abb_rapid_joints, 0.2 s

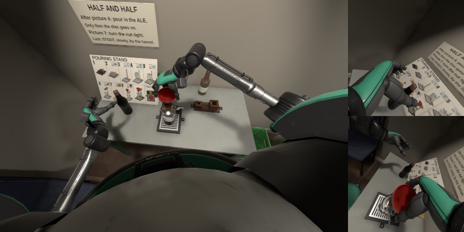R joints 35 41 -44 115 62 -73 -8, 405 -65 285, -5 -2 -100, 49 87 -4, 83, tips 15 -5 125, 24 96 127, 6 90 126, -10 42 56, -22 41 51. L joints -21 28 -16 118 127 38 -24, 463 223 262, 86 -44 -26, -45 -89 0, 90, tips 15 6 124, 21 -99 125, 4 -99 125, -13 -99 121, -27 -98 106. Torso joints 411. Base. Head -14 60. Camera 67 -16 703, 47 -12 -87, -24 -97 0
T_ROB_R: MoveAbsJ [34.5,40.9,-44.0,115.2,61.5,-72.7,-8.1], vmax, fine, tool0;
T_ROB_R: g_MoveTo 83.3;
T_ROB_R: Set_thumb [14.6,-5.4,124.7];
T_ROB_R: Set_index [23.8,96.2,126.9];
T_ROB_R: Set_middle [6.5,89.7,125.8];
T_ROB_R: Set_ring [-10.0,42.2,56.1];
T_ROB_R: Set_little [-21.8,41.4,50.9];
T_ROB_L: MoveAbsJ [-20.6,27.6,-15.6,118.4,127.5,37.9,-24.1], vmax, fine, tool0;
T_ROB_L: g_MoveTo 90.3;
T_ROB_L: Set_thumb [15.2,5.9,124.1];
T_ROB_L: Set_index [21.1,-99.4,125.5];
T_ROB_L: Set_middle [3.9,-99.3,125.2];
T_ROB_L: Set_ring [-12.8,-99.3,121.5];
T_ROB_L: Set_little [-27.3,-98.2,105.5];
Set_torso [411.4];
Set_base [0.0,0.0,0.0];
Set_head [-13.8,60.4];

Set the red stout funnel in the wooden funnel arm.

T_ROB_R: MoveAbsJ [34.6,41.0,-43.9,115.4,61.7,-72.9,-7.9], vmax, fine, tool0;
T_ROB_R: g_MoveTo 86.0;
T_ROB_R: Set_thumb [14.6,-6.3,124.7];
T_ROB_R: Set_index [23.7,98.0,127.0];
T_ROB_R: Set_middle [6.5,92.2,125.9];
T_ROB_R: Set_ring [-10.4,41.7,56.7];
T_ROB_R: Set_little [-21.2,40.9,51.2];
T_ROB_L: MoveAbsJ [-21.3,28.5,-12.0,108.6,118.5,21.4,-12.2], vmax, fine, tool0;
T_ROB_L: g_MoveTo 90.2;
T_ROB_L: Set_index [21.0,-98.8,125.5];
T_ROB_L: Set_middle [4.0,-98.7,125.2];
T_ROB_L: Set_ring [-12.7,-99.4,121.4];
T_ROB_L: Set_little [-27.7,-98.5,105.5];
Set_base [0.0,0.1,0.0];
Set_head [-13.7,60.2];
